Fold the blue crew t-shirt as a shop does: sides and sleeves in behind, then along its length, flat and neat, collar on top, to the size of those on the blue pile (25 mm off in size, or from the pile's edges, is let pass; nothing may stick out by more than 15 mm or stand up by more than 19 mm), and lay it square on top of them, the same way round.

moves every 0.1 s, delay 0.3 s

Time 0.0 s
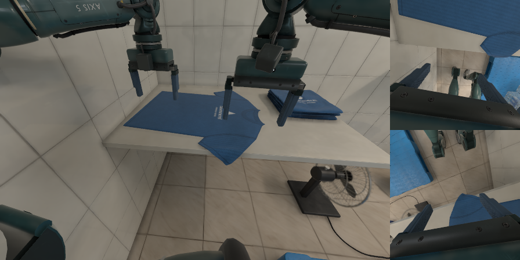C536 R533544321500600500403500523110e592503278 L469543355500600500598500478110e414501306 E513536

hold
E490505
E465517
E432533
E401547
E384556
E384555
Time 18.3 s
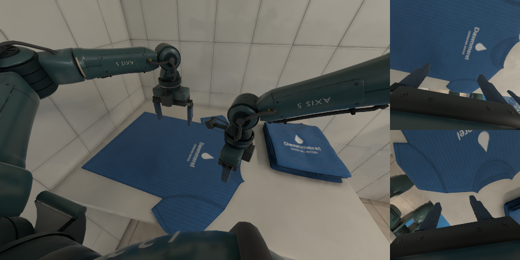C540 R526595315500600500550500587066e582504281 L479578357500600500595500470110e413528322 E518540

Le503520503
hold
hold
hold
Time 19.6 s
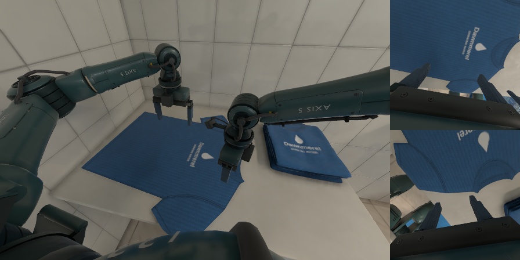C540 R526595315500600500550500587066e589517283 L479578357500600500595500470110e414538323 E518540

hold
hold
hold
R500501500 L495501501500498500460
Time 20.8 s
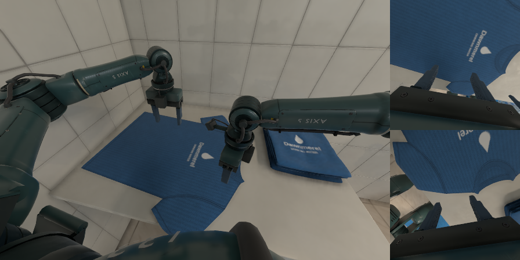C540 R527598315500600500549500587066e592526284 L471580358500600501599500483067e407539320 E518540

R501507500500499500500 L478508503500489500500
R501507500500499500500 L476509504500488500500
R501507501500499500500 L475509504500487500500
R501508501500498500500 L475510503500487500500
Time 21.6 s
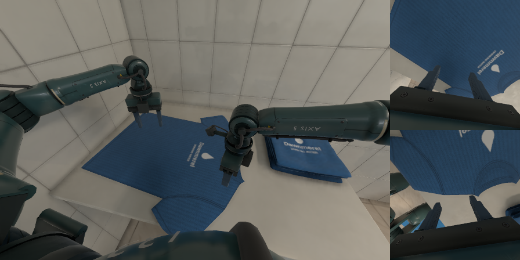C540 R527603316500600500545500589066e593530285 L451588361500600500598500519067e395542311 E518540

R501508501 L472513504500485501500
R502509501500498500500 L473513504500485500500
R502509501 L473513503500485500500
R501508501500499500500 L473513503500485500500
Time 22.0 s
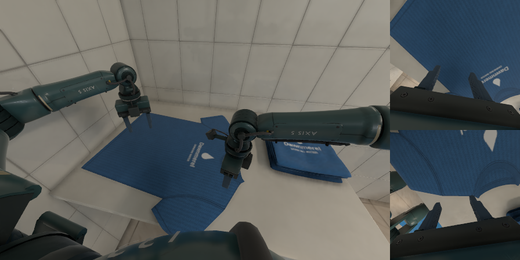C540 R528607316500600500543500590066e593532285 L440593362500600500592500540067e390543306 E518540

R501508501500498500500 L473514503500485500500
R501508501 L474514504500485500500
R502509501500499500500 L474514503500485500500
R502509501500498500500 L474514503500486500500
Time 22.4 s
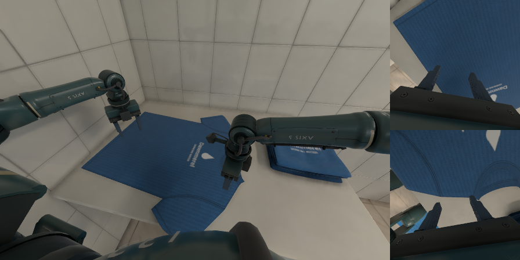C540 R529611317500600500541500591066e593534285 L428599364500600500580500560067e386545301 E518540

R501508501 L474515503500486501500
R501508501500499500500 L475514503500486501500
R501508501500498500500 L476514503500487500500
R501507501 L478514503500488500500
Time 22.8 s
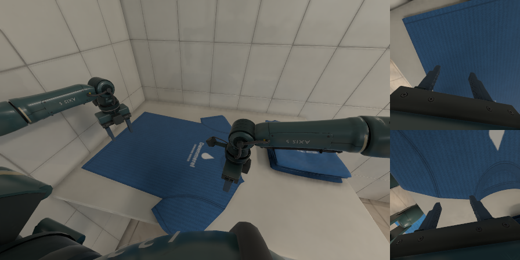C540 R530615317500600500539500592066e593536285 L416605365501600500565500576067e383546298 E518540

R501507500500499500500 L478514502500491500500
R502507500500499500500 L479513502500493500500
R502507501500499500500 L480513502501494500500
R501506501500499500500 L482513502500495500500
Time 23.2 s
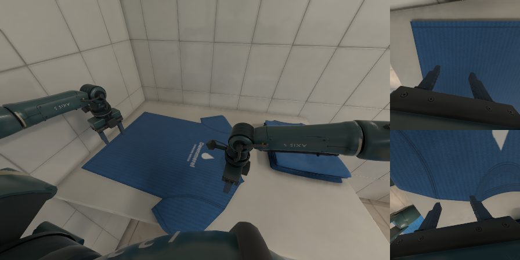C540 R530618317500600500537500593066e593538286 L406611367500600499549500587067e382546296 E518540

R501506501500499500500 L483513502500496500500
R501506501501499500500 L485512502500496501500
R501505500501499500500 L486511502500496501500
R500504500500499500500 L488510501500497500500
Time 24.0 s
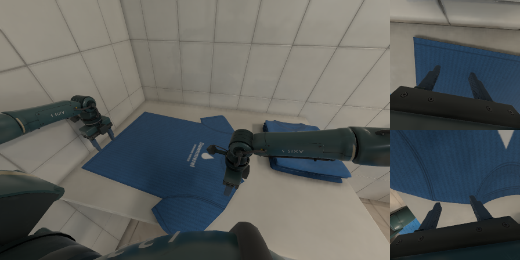C540 R531623318500600500534500594066e593541286 L391622368500600499536501593067e383549296 E518540

hold
R500500501
Re499498501
hold
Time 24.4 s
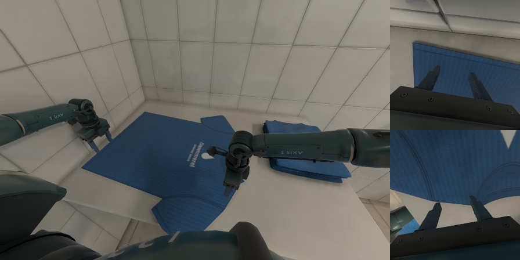C540 R531624318500600500533500594066e593541286 L388624368500600500534500594067e383549296 E518540

L500501500
R500501500
R499503500 L499503500
R499506500 L499506500
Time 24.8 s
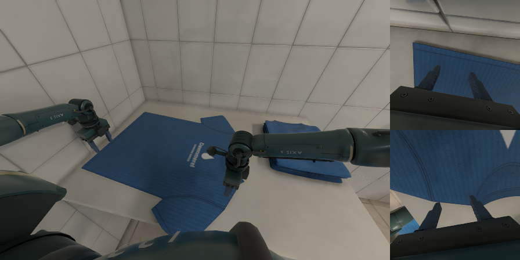C540 R531624318500600500533500594066e592541286 L389624368500600500534500594067e383549296 E518540

R499510500 L498510500500499500500
R499512501 L497512500
R499512501 L497512500
R499512500 L498512500500500501500
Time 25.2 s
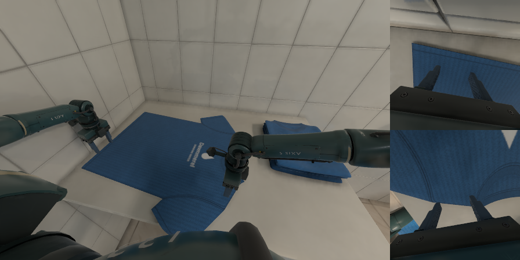C540 R531626318500600500533500594066e592543286 L388626368500600500534500594067e383550297 E518540

R499510500 L498510500
R499508500 L499508500
R499504500 L499504500
hold
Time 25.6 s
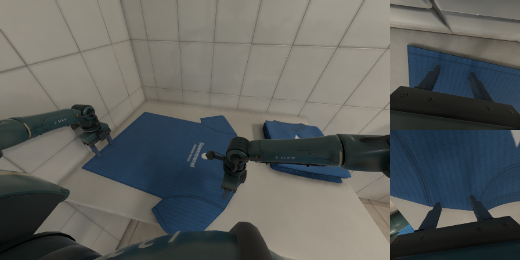C540 R531631318500600500533500594066e590546287 L387632368500600500533500594067e384552298 E518540

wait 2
R500501500 L500501500
R500502500 L500502500
R500503500 L500503500
R500503500 L500503500500499500497
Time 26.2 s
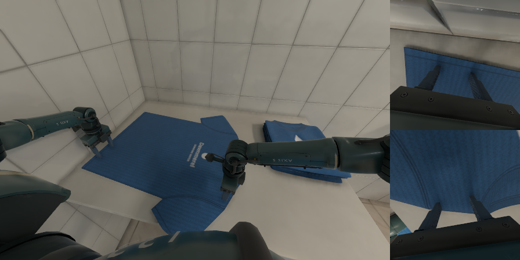C540 R530633318500600500533500594066e590546287 L387633368499600500533500594067e384552298 E518540

R500503500 L500503499500499500496
R500503500 L500504499500500500510
R500504501 L500504499499500500503
R500504501
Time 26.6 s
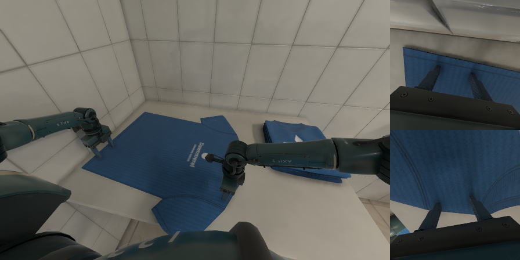C540 R530634318500600500533500594066e590547287 L387634369500600500532500595063e384553298 E518540

R500504500499500500500 L500503500
R500504500
L499504499
hold
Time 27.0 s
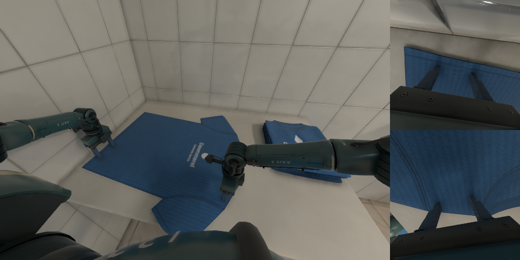C540 R530635319500600500533500594066e590548287 L387634369500600500532500595066e385553299 E518540

R500503500
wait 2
R500503500500500500490 L499504499500501500490
R500503500500500500490 L499504499500501500490
hold
R500503500499500500503
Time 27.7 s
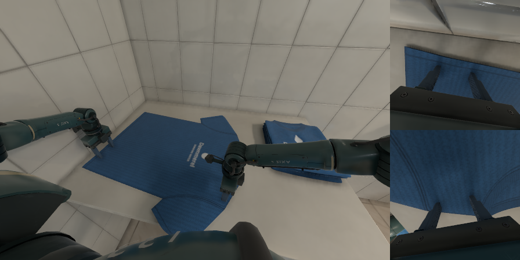C540 R530635319500600500533500594066e589548287 L387634369500600500532500595065e384553298 E518540

R500503500499500500494 L500504500499500501494
R500504500500500500500
hold
R501503499
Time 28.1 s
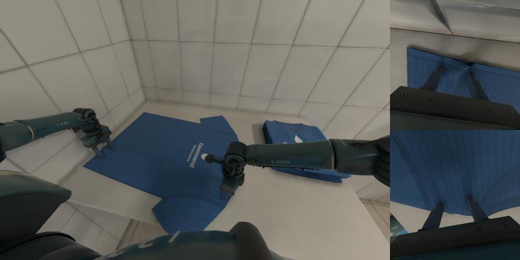C540 R530635319500600500533500594057e589548287 L387634369500600501532499595052e384553299 E518540

R501503499499500500492 L500503499499500500492
L500504499
hold
L499504499500500500500
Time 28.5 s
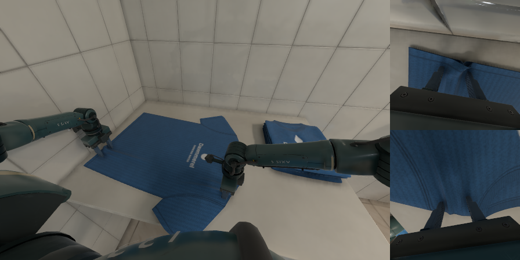C540 R530635319500600500533500594046e590548287 L387634369499600500532500595046e384553299 E518540

R500504500500500500492 L499504499500500500492
hold
R500503499
hold
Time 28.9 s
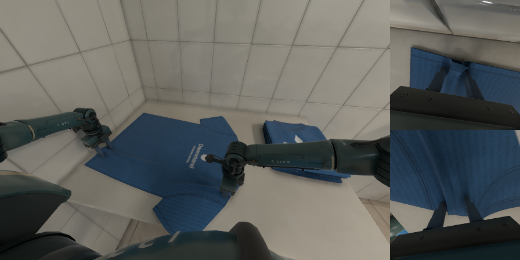C540 R530635319499600500533500594038e590548287 L387634369500600501532499595038e384553298 E518540

R501503499499500500493 L500504500499500500493
hold
R500504500
hold
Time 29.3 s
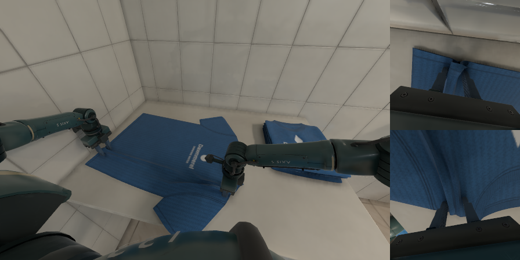C540 R530635319499600500533500594030e590548287 L387634369500600501532499595031e384553299 E518540

R500503499500500499493 L500503499500500500492
L500504499
hold
hold
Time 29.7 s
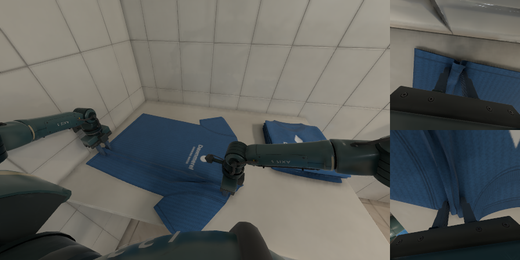C540 R530635319500600500533500594021e589548287 L387634369500600501532499595020e384553298 E518540

R501504500499500500492 L499504499499501501493
hold
L499504500499500500500
R501503499
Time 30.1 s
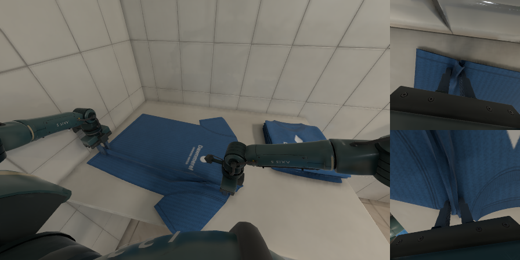C540 R530635319500600500533500594013e589548287 L387634369500600501532499595014e384553298 E518540

R501503499500500500495 L499504500500500500495
hold
hold
R500504500
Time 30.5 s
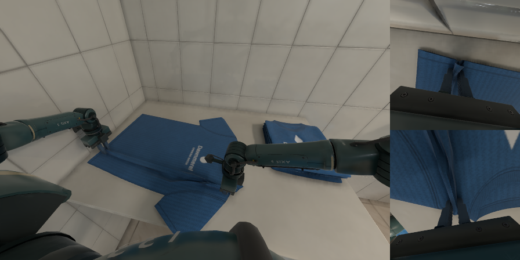C540 R530635319500600500533500594007e590548287 L387634369500600500532499595008e384553299 E518540

R500504500499500500495 L500504499499500501495
hold
hold
R501503499
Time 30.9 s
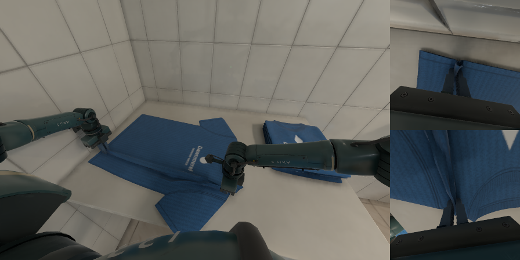C540 R530635319499600500533500594004e590548287 L387634369500600500532500595004e384553299 E518540

hold
hold
R500504499
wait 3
R501498500500500499500 L500500500500501499500
R502491500501500498500 L500495501501501499500
R502486502502500498500 L500489501502500499500
R502483504503499499500 L501484500503499499500
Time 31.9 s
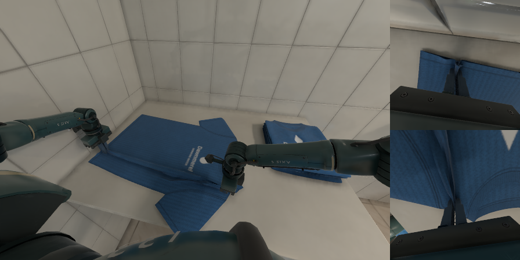C540 R530635319500600500533500594004e590548287 L387634369500600500533500595004e384553298 E518540

R503482505503499499500 L501482499504499499500
R504481505504499499500 L501481499504499499500
R504479506504499498500 L501479500504499498500
R504477507505498498500 L502477500504499498500
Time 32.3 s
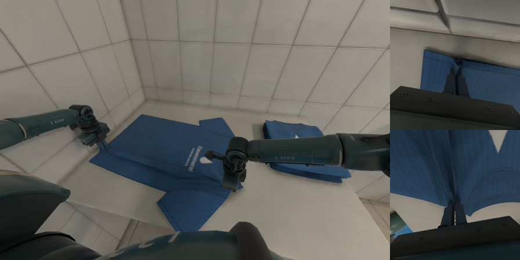C540 R531628320502600504532495595004e591543287 L387628368502600505532495595004e381550295 E518540

R504476506505498498500 L502475499505498498500
R505475506505498498500 L502474498506498498500
R505473507506498498500 L502473498506498498500
R505472507506498498500 L502472498506498498500
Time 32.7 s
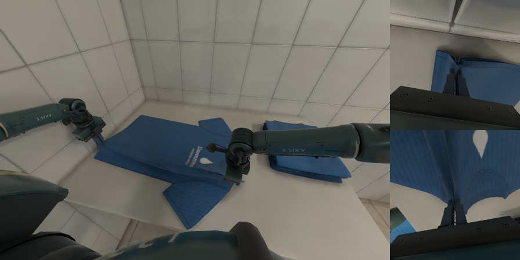C540 R533618323504599512530488595004e593536285 L388618368504599512530488595004e378546289 E518540

R506471507507498498500 L502471497506498498500
R506470507507498498500 L503470496507498498500
R507468507507498498500 L503468496507498498500
R507468507507498498500e505479491 L503467495507498498500
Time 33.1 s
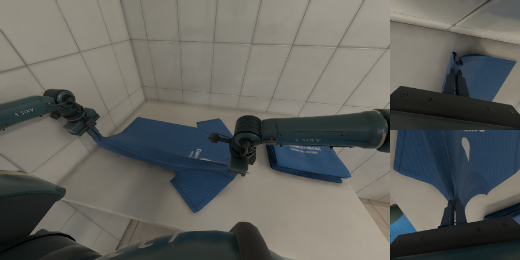C540 R535605326507598521526478594004e595529283 L389605367506598521526478594004e374542282 E518540

R506468507508498498500e505479490 L503468494508498498500
R506467506508497498500e506481489 L503467493508497498500
R507466505508497498500 L503466492508497498500
R507466505509497498500 L504465492508497498500
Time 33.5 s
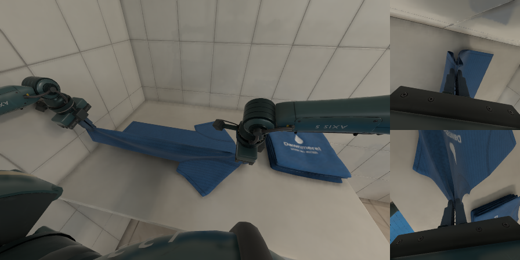C540 R538591329508594532523467592004e598520279 L390591364508594532523467592004e371539273 E518540

R507466506509497498500 L504466491509497498500
R508466506509497498500 L505466491509497498500e497499481
R509466505509497498500 L505465490509497498500e498501483
R509466505509497498500 L505466490509497498500e498501482
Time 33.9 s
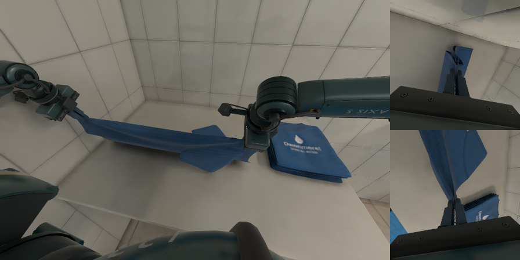C540 R541576331509589544517455588004e601513274 L392576361509589544517455588004e369536264 E518540

R509466506509497498500 L506466490509497498500
R509466506509497498500 L507466490509497499500
R510466506509497499500 L507467489509497499500
R510467505509497499500 L507467488509497499500
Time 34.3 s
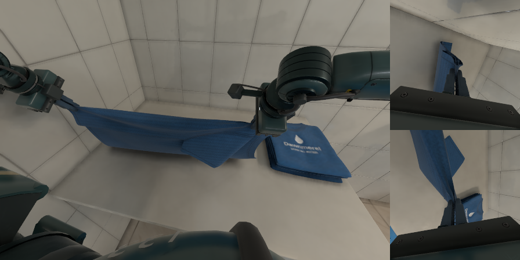C540 R545561334509582556512443581004e605508267 L394561356509582556512443581004e369536257 E518540

R510468505510497499500e508492483 L508467488509497499500
R510468505510497499500 L508468489509497499500
R510469505509497499500 L509469489509497499500
R510470505509497499500 L509470489509497499500
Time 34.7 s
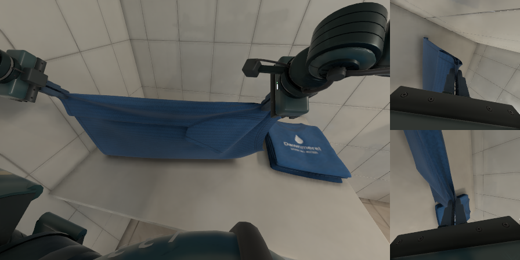C540 R549546336507574567508432573004e609504260 L398546351507574567508432573004e369536251 E518540

R510471504509497499500 L509471489508497499500e499505497
R509472504508497499500 L508472489508497499500
R509473504508497500500 L508474489508497500500
R509475504508497500500 L508475489508497500500
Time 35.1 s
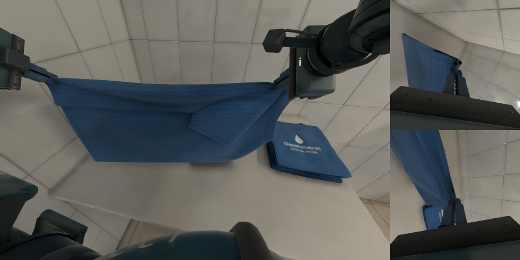C540 R553533338505564577503423564004e612503254 L402533346504564576503423564004e369538249 E518540

R509476503508497500500 L509476489508498500500
R508477503507498500500 L508478490507498500500
R507479503507498500500 L507479491506498500500
R507480503506498500500 L507480492506498500500
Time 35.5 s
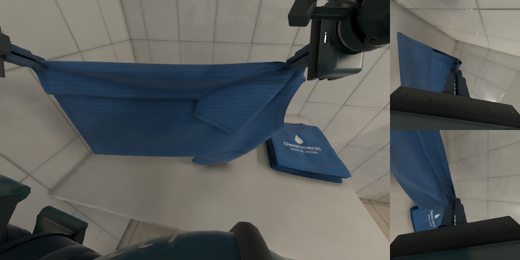C540 R557522339501555584500416555004e616504249 L405522341501555584501416555004e369538249 E518540

R507483503506498500500e503499492 L507482492506498500500
R506485502505498500500 L506485493505498500500
R505487501504498500500 L505487494504498500500e500500510
R504488501504499500500 L504489495504498500500e500501509
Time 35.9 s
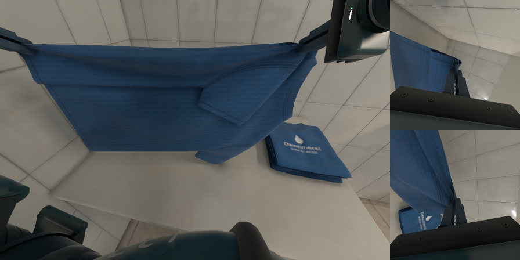C540 R560513341498547588499412547004e617504246 L409513337498547588499412547004e368538251 E518540

R502493501 L502493497
hold
hold
hold
